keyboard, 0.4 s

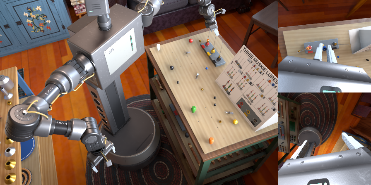R -266 1114 449, 0 100 0, -64 0 -77, 110. L 419 1137 1320, 43 90 -1, -3 0 -100, 15. Base. Camera 1355, -7 80 60, 100 9 0

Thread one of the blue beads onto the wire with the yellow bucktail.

L> f12 x3
